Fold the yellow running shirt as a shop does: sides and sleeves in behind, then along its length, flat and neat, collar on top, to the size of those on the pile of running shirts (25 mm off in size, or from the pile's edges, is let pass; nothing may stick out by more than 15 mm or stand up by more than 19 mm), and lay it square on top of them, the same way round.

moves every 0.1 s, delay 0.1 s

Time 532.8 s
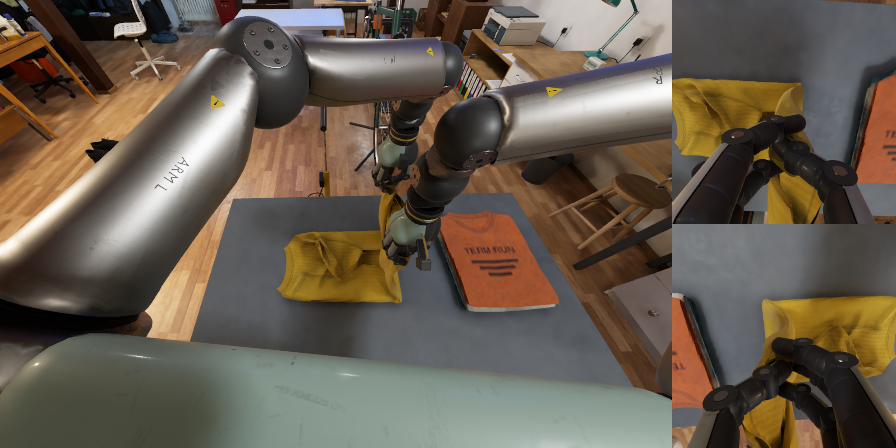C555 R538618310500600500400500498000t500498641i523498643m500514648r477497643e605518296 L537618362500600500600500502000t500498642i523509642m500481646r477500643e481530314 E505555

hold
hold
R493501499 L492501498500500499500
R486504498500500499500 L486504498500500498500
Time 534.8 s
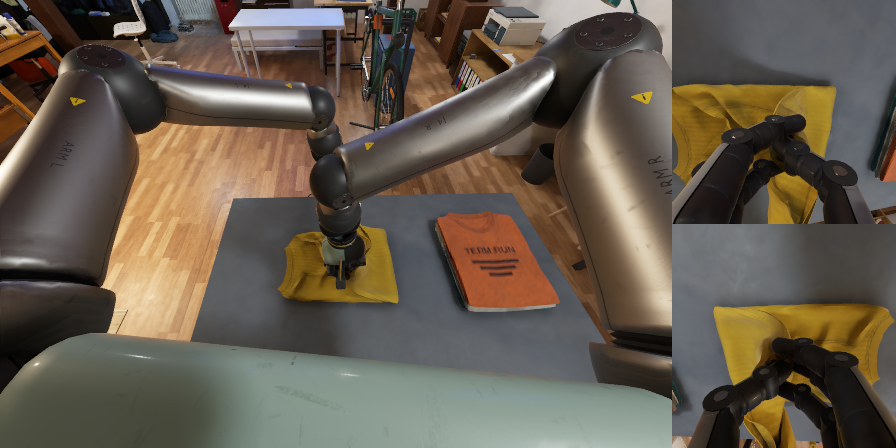C555 R507636309509600500400509498000t500498641i523498643m500514648r477497643e565529313 L506636360521598501598479502000t500498642i523509642m500481646r477500643e431539324 E505555

hold
hold
hold
hold
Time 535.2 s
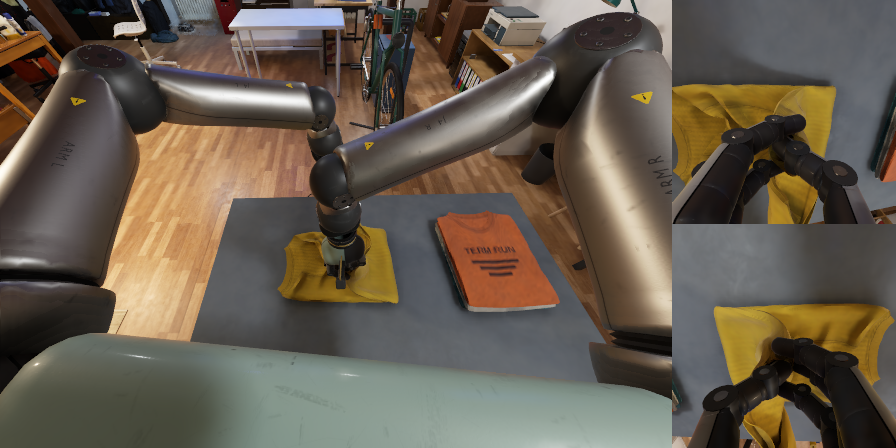C555 R507636309509600501400509498000t500498641i523498643m500514648r477497643e565529313 L506636359521598501598479502000t500498642i523509642m500481646r477500643e431539324 E505555

hold
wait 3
R495500498 L495500498501500499500
R490501498 L489501498501500497500
R483502498500500499500 L482502498500500496500
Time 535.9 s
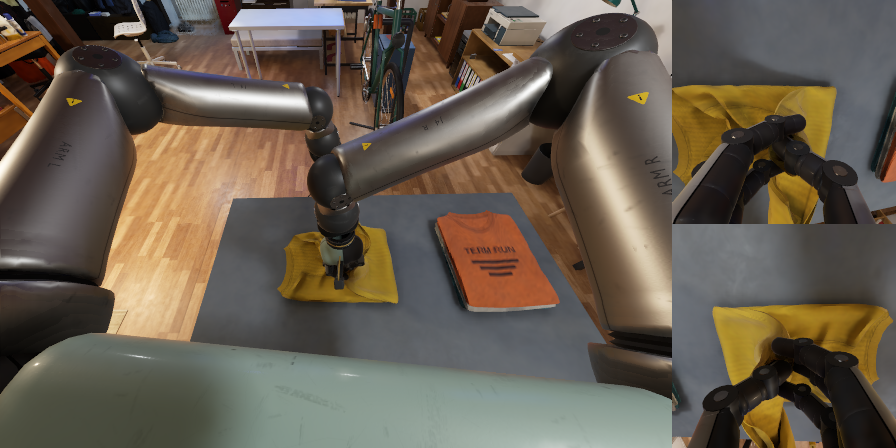C555 R506637309509600500400509498000t500498641i523498643m500514648r477497643e564529313 L504637359522598502598478502000t500498642i523509642m500481646r477500643e429539323 E505555

R478503498 L478503498500500495500
R477506498500500499500 L477506498500500495500
R479509498500500499500 L478509498500500495500
R482512498501500499500e475507499 L482512499500500495500
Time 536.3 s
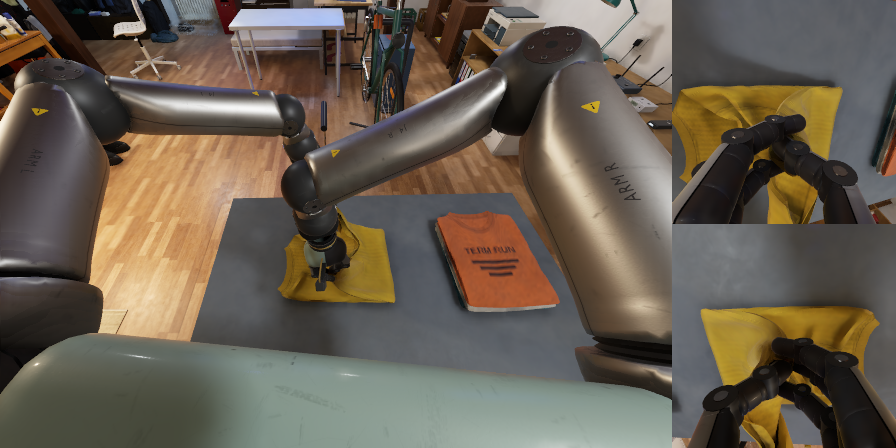C555 R497639308510599500401510498000t500498641i523498643m500514648r477497643e555532314 L496639359529596502596471502000t500498642i523509642m500481646r477500643e418541321 E505555

R485515498501500499500 L484515498500500495500
R486517497 L485517498500500495500
R486517497500500499500 L486518499501500495500
R487517498 L486518499501500495500
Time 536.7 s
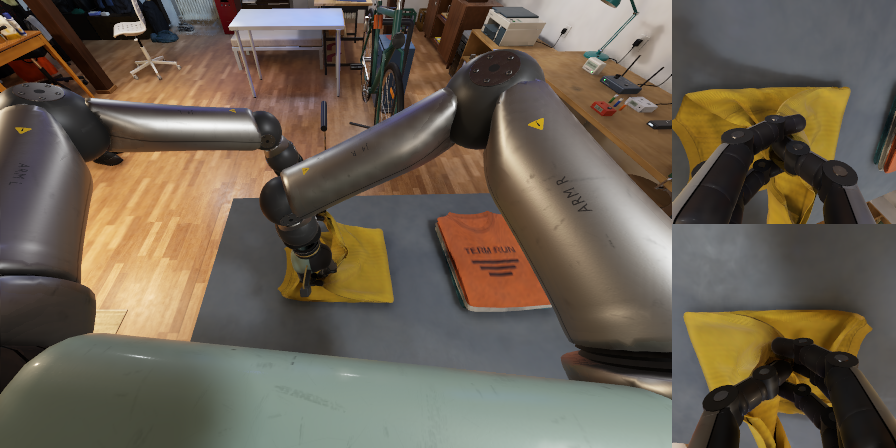C555 R490646308512599501401512498000t500498641i523498643m500514648r477497643e545536313 L488646359536593502593464502000t500498642i523509642m500481646r477500643e408547318 E505555

R487517498500500499500 L487517498500500496500
R490514498 L490513499500500497500
R493510498 L492510499500500497500
R497504499 L497504499
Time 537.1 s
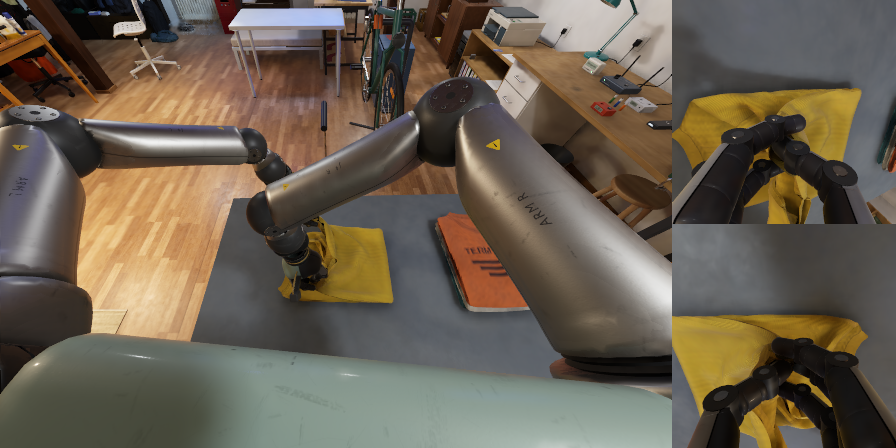C555 R485653307514599500401514498000t500498641i523498643m500514648r477497643e537542312 L483653359542591502591458502000t500498642i523509642m500481646r477500643e402552315 E505555

hold
R501499499501500500500
hold
hold
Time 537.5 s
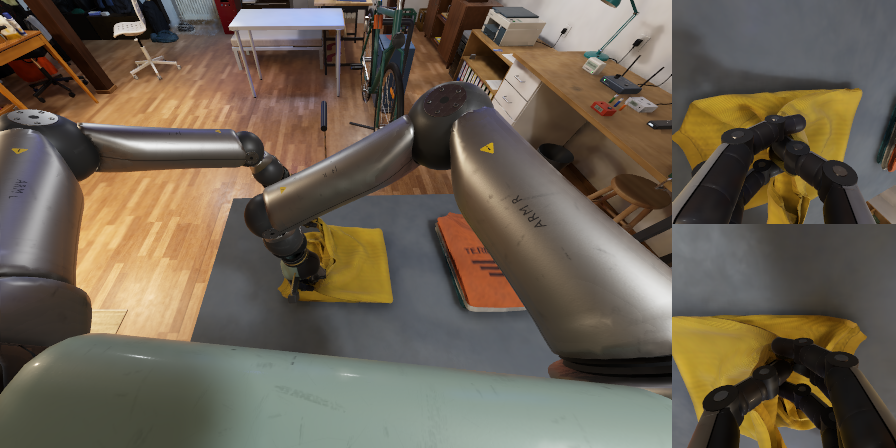C555 R484654307514599501401514498000t500498641i523498643m500514648r477497643e536543312 L482654358542591502591458502000t500498642i523509642m500481646r477500643e400553314 E505555

hold
R502499499
L502499499
hold
hold
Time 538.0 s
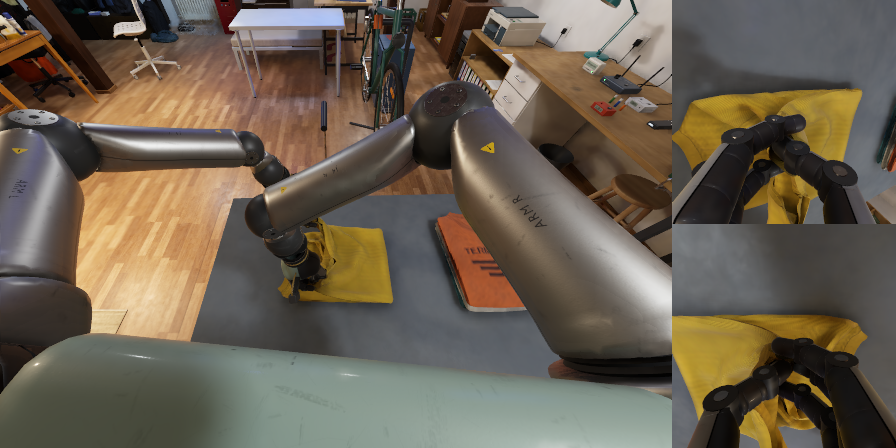C555 R484654308514599501401514498000t500498641i523498643m500514648r477497643e536543312 L483654359542591502591457502000t500498642i523509642m500481646r477500643e401553314 E505555

hold
R499502497 L498501500
R497504496 L496504501501500499500
R495506495 L494506503501500498500
R493508493 L493508504500500497500
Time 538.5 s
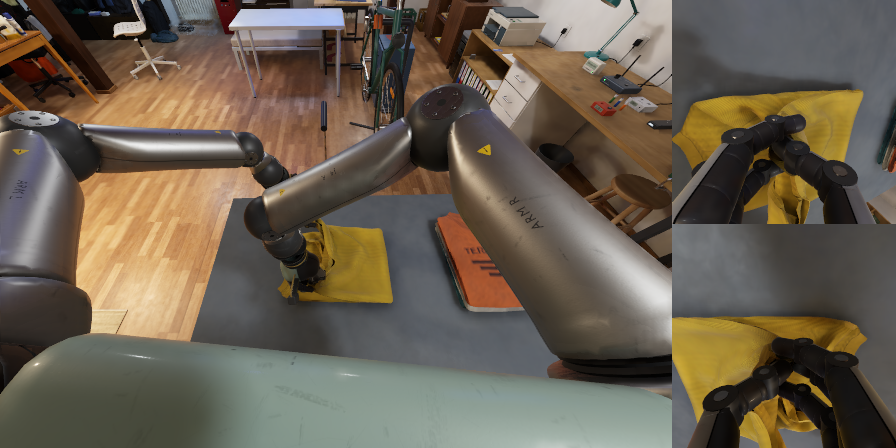C555 R483655307514599501401514498000t500498641i523498643m500514648r477497643e535544312 L482655359543590503590457502000t500498642i523510642m500481646r477500643e400554314 E505555

R493510493 L492509503500500497500
R493510494 L492510503500500497500
R493510496 L493510502500500496500
R494511497 L493511501501500496500
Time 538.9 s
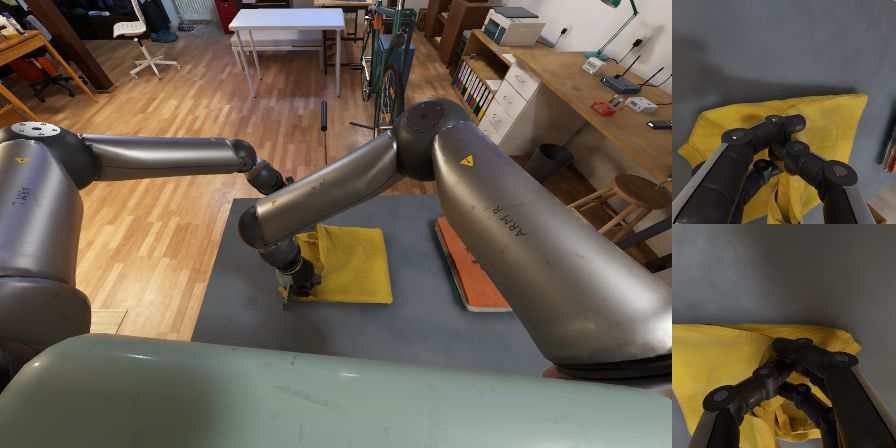C555 R480660304514599501401514498000t500498641i523498643m500514648r477497643e530549310 L478660361548588502588452502000t500498642i523510642m500481646r477500643e398558312 E505555

R494512497e495519499 L493512500501500497500
R494511497e495519499 L494511500500500497500
R496509497 L495509500500500497500
R497506498 L496506499
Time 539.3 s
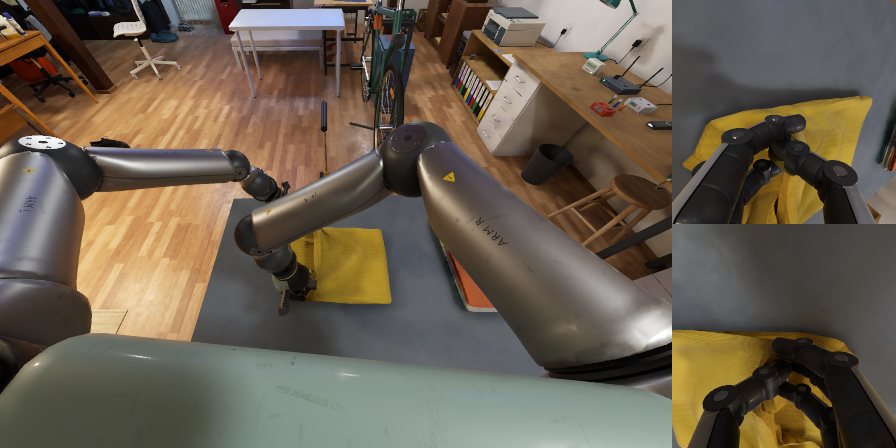C555 R477665304514599501401514498000t500498641i523498643m500514648r477497643e528554310 L475665362552586503586448501000t500498642i523510642m500481646r477500643e396561311 E505555

L498502499
hold
hold
hold
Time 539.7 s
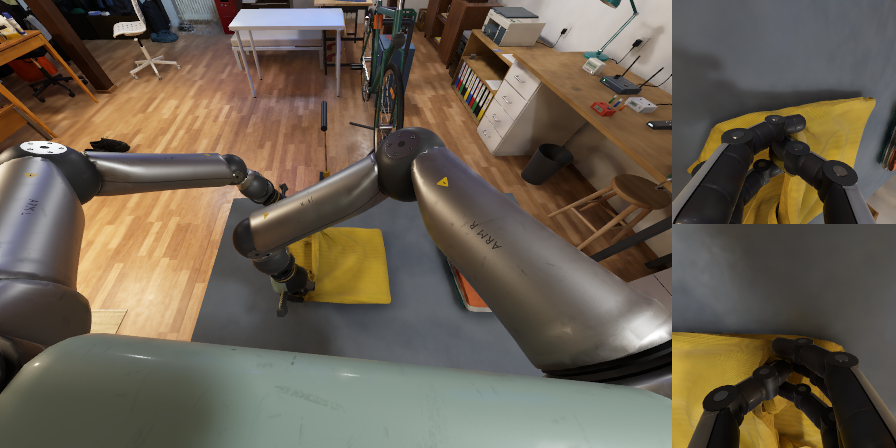C555 R476666303514599501401514498000t500498641i523498643m500514648r477497643e527555309 L474667362553585503585447501000t500498642i523509642m500481646r477500643e396562310 E505555

hold
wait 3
R500502499 L500500499
R499504500500500501500 L499503498
R498506500500500502500 L498506497
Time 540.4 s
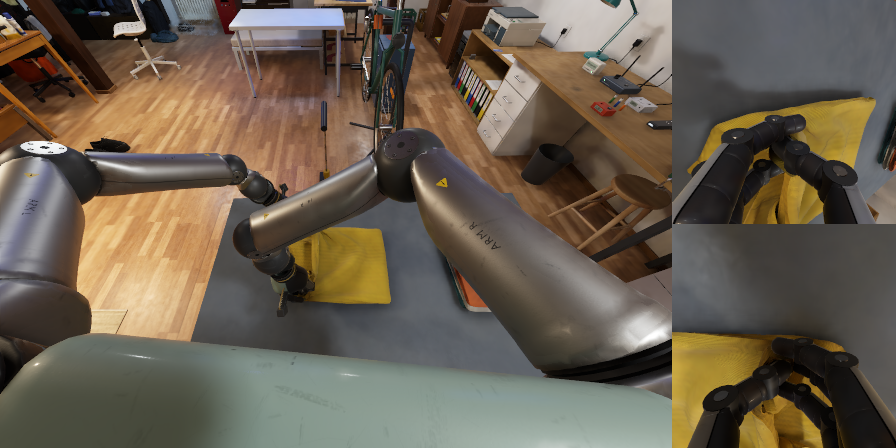C555 R476667304514599501401514498000t500498641i523498643m500514648r477497643e527556309 L474667362553585503585447501000t500498642i523510642m500481646r477500643e395562310 E505555

R498508501500500502500e505514501 L497507497
R498510502500500502500e505516501 L497508497e502504500
R498510502500500502500e504514500 L497508496500500501500e503502501
R498509503500500502500e503513499 L498508495e502503501
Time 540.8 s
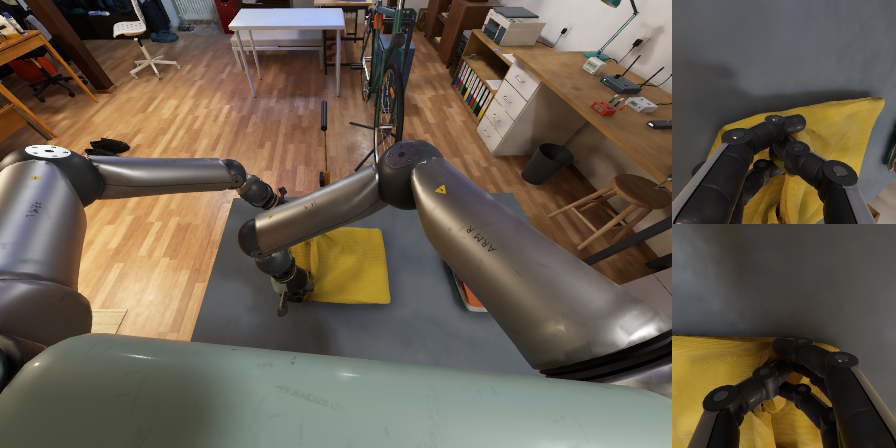C555 R474671305511599501401511498000t500498641i523498643m500514648r477497643e528561309 L472671361553585503585447501000t500498642i523509642m500481646r477500643e395564310 E505555

R498508503500500502500e504513500 L498508494500500502500
R498506503e502512499 L498505495
R499504502e500510498 L499503497500500502500
R500502500e501506499
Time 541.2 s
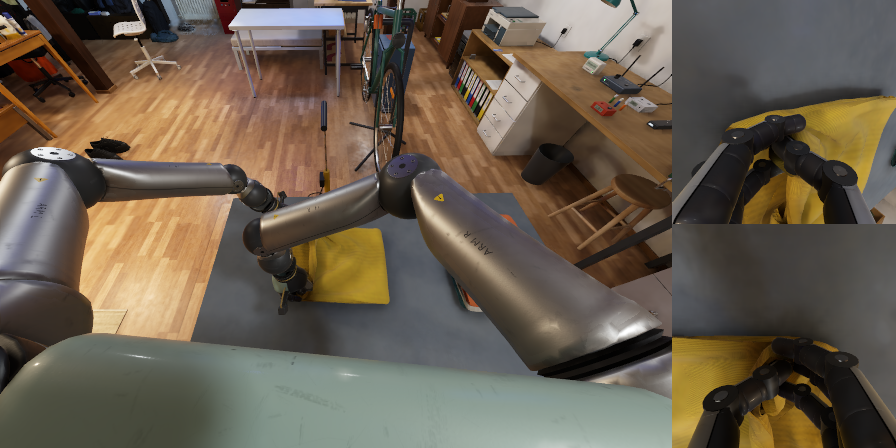C555 R473675306509600500400509498000t500498641i523498643m500514648r477497643e530567309 L471675359550586503586450501000t500498642i523509642m500481646r477500643e396565310 E505555

hold
hold
L501498499
hold
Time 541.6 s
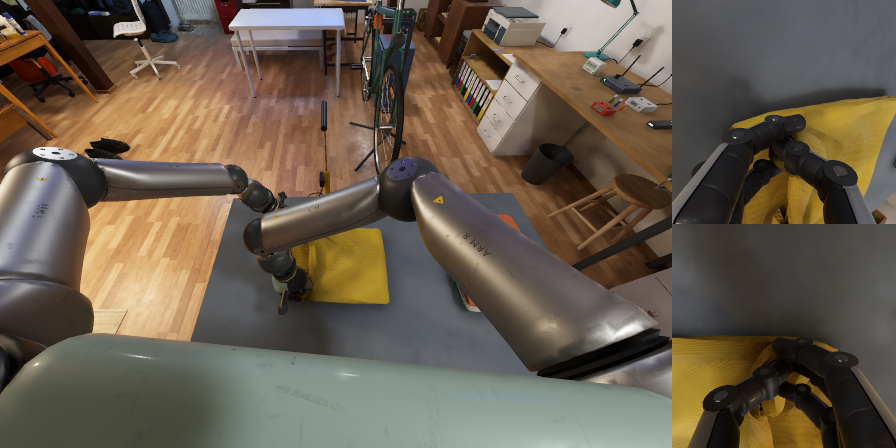C555 R473675306509600500400509498000t500498641i523498643m500514648r477497643e530567309 L471674359550587503587450501000t500498642i523509642m500481646r477500643e396565310 E505555

hold
Rt500504497i500504501m500490496r500505501 Lt500496496i500493502m500509497r500496500
Rt500490502i500515503m500500498r500516503 Lt500512501i500482504m500502499r500486503
Rt500479504i500520504m500508499r500523504 Lt500525503i500476504m500497500r500479503
Rt500477504i500521503m500510499r500522503 Lt500527503i500474503m500495500r500479503
Lt500520502i500481502r500487501
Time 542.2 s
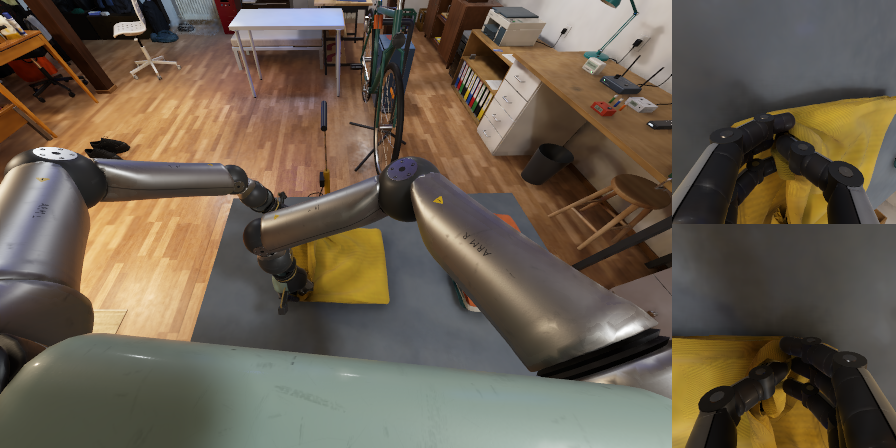C555 R473675306509600500400509498011t500488643i523512646m500516646r477512646e530567309 L471674359550587503587450501011t500510644i523493645m500481646r477486646e396565310 E505555

Rt500491501 Lt500510501i500488501r500494501
Rm500501500
hold
hold
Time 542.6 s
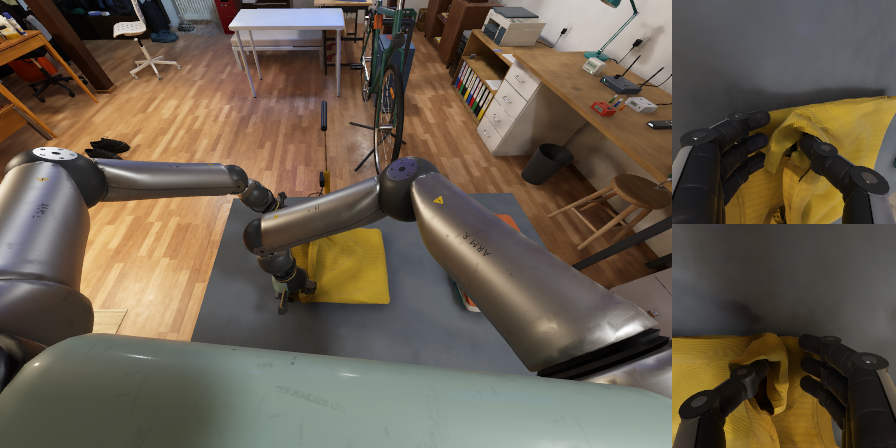C555 R473675306509600500400509498030t500475645i523523647m500523646r477522647e530567309 L471674359550587503587450501029t500524645i523478647m500477646r477477647e396565310 E505555

L500499499
R499499499500500501500 L498499499500500502500
R497499499500500503500 L496499499500500505500
R496499499500500503500 L496499499500500507500
R496499499500500503500 L495500498500500507500
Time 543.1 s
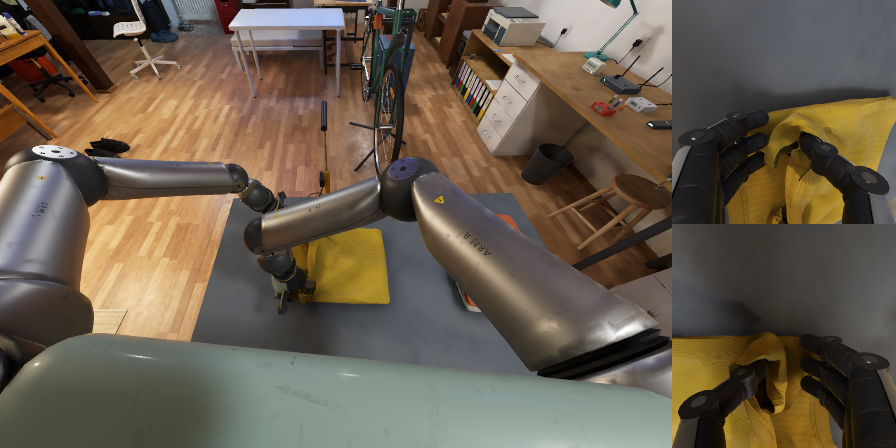C555 R472675307507600500400507498030t500475645i523523647m500523646r477523647e531567309 L469674359546589502589454501029t500524645i523477647m500477646r477477647e397563311 E505555

R495499499500500503500 L496499499500500506500
R495499499500500503500 L495499499500500507500
R495498499500500503500 L495500499500500507500
R496498499500500503500e503507500 L495500499500500506500
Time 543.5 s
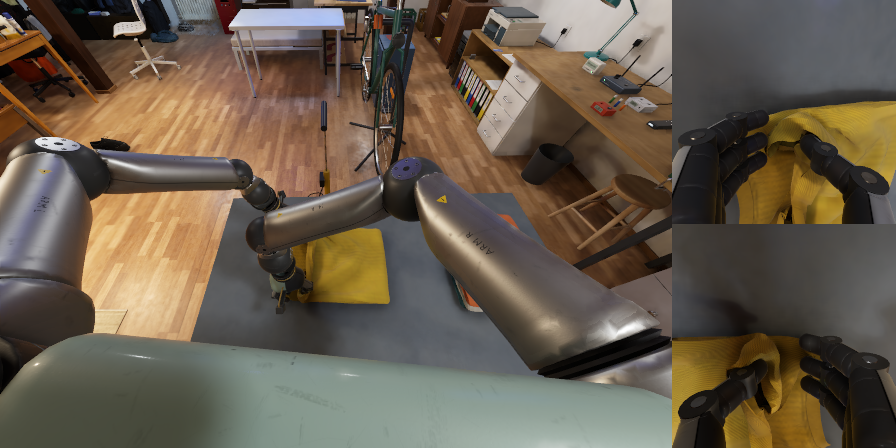C555 R469675307502600500400502498030t500475645i523523647m500523646r477523647e532568310 L467675359537593502593463501030t500524645i523477647m500477646r477477647e399561313 E505555

R495499499500500503500e506508500 L495500499500500507500
R496500499500500503500e505509500 L496499499500500507500
R495499499500500504500 L495499498499500508500
R493499499500500506500 L493498499499499510500
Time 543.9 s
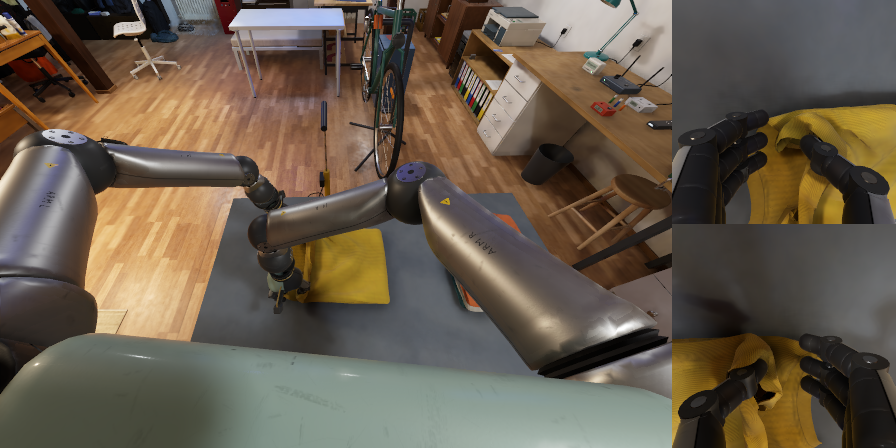C555 R467675307499600500400499498030t500475645i523523647m500523646r477523647e534571310 L464675359529596502596471502030t500524645i523477647m500477646r477477647e402560314 E505555

R492499498500500506500 L493497499500500511500
R492499499500500507500 L492498498500500512500
R492498499500500507500 L492498498500500511500
R492498498500500506500 L492497499500500510500
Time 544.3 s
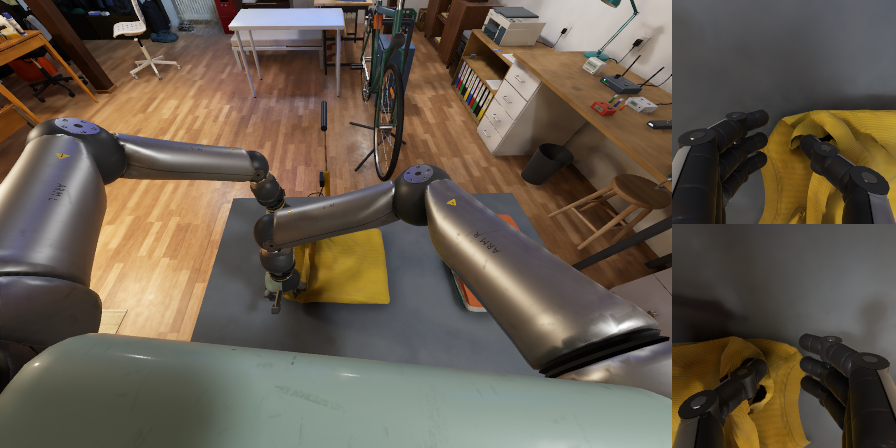C555 R463675307488599500401488498030t500475645i523523647m500523646r477523647e538572311 L460675358511599501599489502030t500524645i523477647m500477646r477477647e409557318 E505555

R491498498500500505500 L491497499499500509500
R491498498499500505500 L491497498499500509500
R492496499499500505500 L492495498500500508500
R493494499500500505500 L493493499500500507500
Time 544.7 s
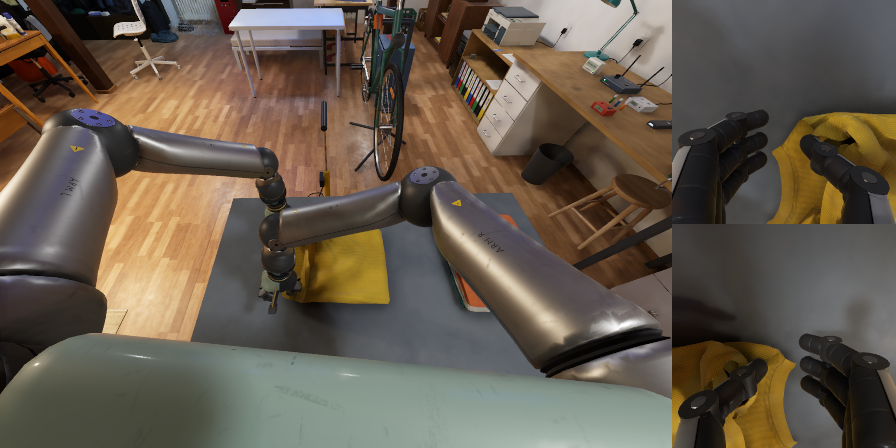C555 R459674306482598499402482498030t500475645i523523647m500523646r477523647e540574311 L456674358499600500600501502030t500524645i523477647m500477646r477477647e412555320 E505555

R495491499 L494492499500500505500
R497489498 L496490498500500503500
R498489498500500501500 L497490498
R499489499 L498489499500500501500
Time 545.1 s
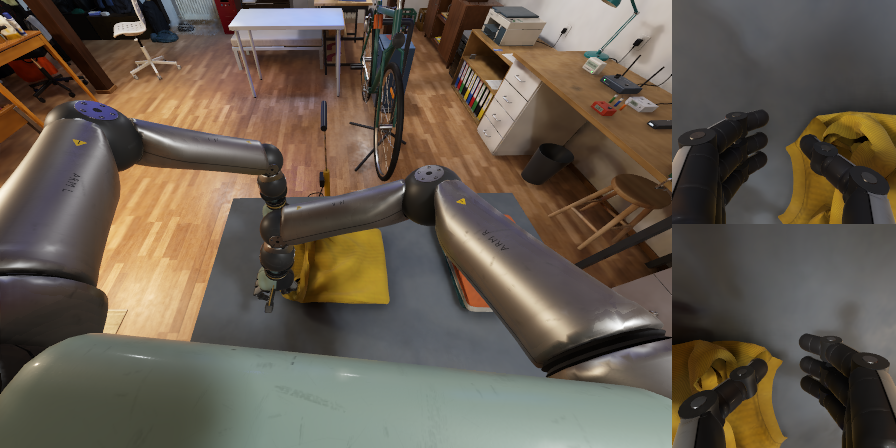C555 R456671306478597499403477498030t500475645i523523647m500523646r477523647e540573311 L453671358492600500600508502030t500524645i523477647m500477646r477477647e414553320 E505555

R499489500500500501500 L498489499500500502500
R499489499 L498489499
R500492498 L499493498500500501500
hold
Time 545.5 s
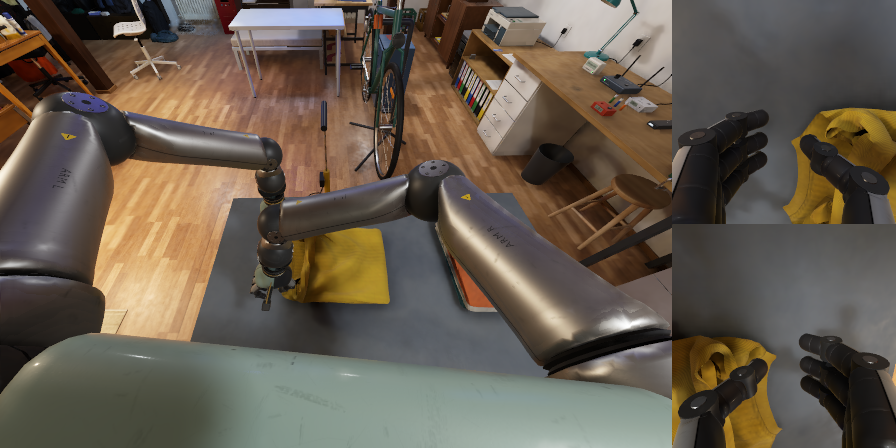C555 R455666306476597499403476498030t500475645i523523647m500523646r477523647e541570312 L451666358490600500599510502030t500524645i523477647m500477646r477477647e413550320 E505555

hold
hold
R503498499t500499500i500501500m500501500r500501500 L502497500t500501500i500499500m500499500r500499500
R504495499500500499500t500496500i500505500m500505500r500505500 L504495500500500499500t500505500i500495500m500495500r500495500
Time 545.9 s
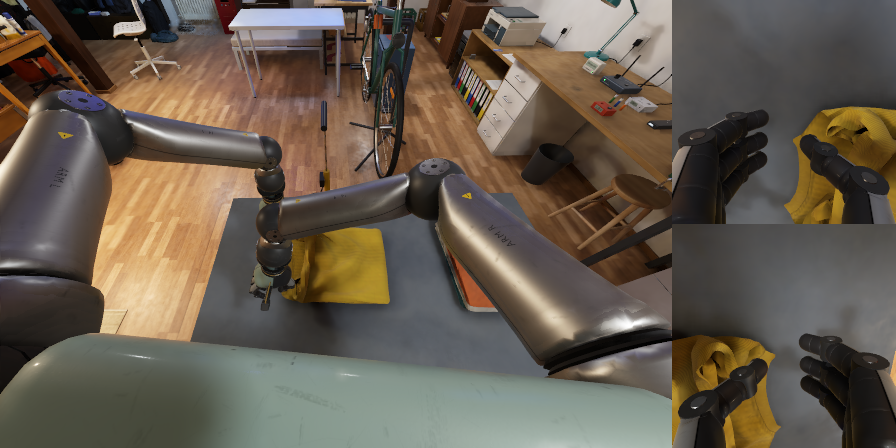C555 R455666306476597499403476498030t500475645i523523647m500523646r477523647e541570312 L451666358490599500599510502030t500524645i523477647m500477646r477477647e413550320 E505555

R506493498500500498500t500492500i500508500m500508500r500508500 L505492500500500498500t500508500i500492500m500492500r500492500
R506492497500500498500t500489500i500511500m500511500r500511500 L506491500500500497500t500511500i500489500m500490500r500489500
R507491497501500497500t500488500i500512500m500512500r500512500 L507490500500500497500t500512500i500488500m500489500r500488500
R508490497501500497500t500487500i500512500m500512500r500512500 L507490500500500497500t500513500i500488500m500488500r500488500
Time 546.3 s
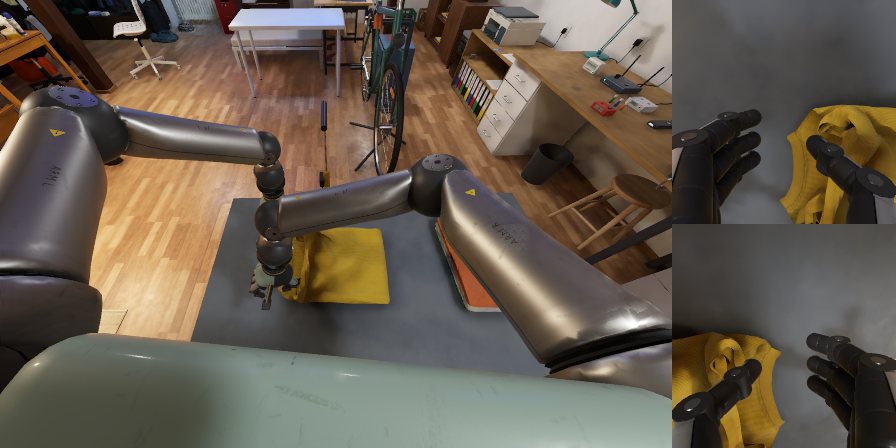C555 R457663305479598499402479498046t500468645i523531647m500531646r477531647e542569313 L453663358493600500600507502045t500532645i523469647m500469646r477469647e412548320 E505555

R508490497500500497500t500487500i500512500m500512500r500512500 L506490500500500497500t500513500i500488500m500487500r500488500
R507491497500500497500t500487500i500512500m500512500r500512500 L507490500t500513500i500488500m500487500r500488500
R507492497500500497500t500487500i500512500m500512500r500512500 L508491500500500498500t500513500i500488500m500488500r500488500
R508492498500500497500t500490500i500510500m500510500r500510500 L508491500500500497500t500511500i500490500m500491500r500490500
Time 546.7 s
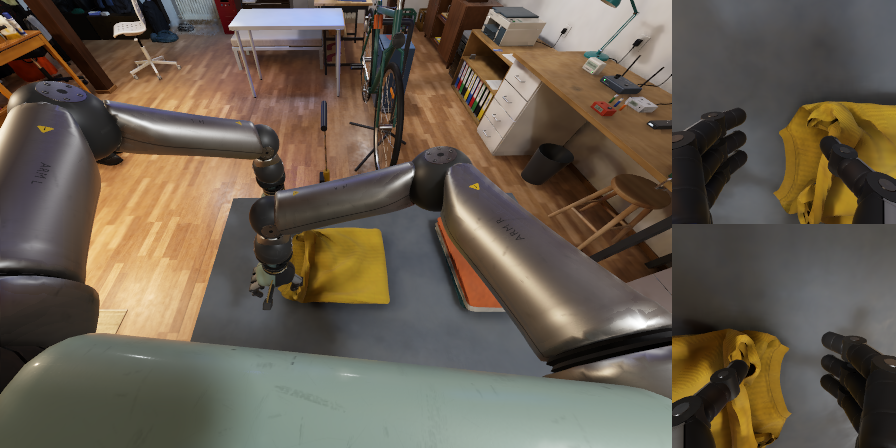C555 R460659305483599499401483498073t500454645i523545647m500545647r477545647e542566313 L456659359497600500600503502073t500546645i523455647m500454646r477455647e411547319 E505555

R510493498500500497500e499491501 L508492500500500497500i500494500
R510494497500500497500 L510494500501500498500
R510495497500500497500 L511495500501500498500
R510496498500500497500 L511496500500500498500
